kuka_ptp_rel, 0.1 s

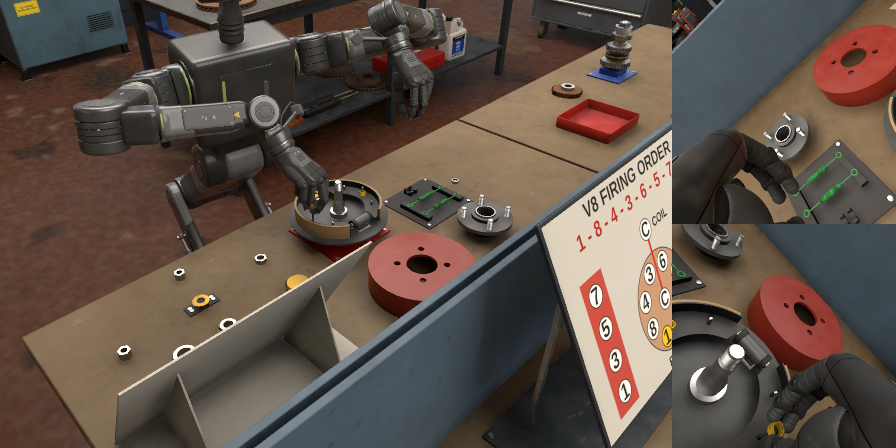R joints 112 36 -100 116 68 -65 63, 482 -54 931, -1 -1 -100, 91 41 -1, 7, tips 15 36 125, 24 58 125, 6 58 126, -10 42 57, -22 41 52. L joints 113 69 -74 129 81 -92 60, 419 260 1041, 0 0 -100, -100 -2 0, 18, tips 15 -30 125, 23 -63 125, 6 -63 125, -10 -40 66, -21 -39 59. Torso joints 211. Base. Camera 1410 -585 1639, -69 44 -58, 55 83 -3

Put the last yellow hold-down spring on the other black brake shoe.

R: PTP_REL {A1 -0.14, A2 -0.01, A3 -0.07, A4 0.01, A5 -0.20, A6 0.06, A7 0.08}
R: GRIP(0.0)
L: GRIP(18.2)
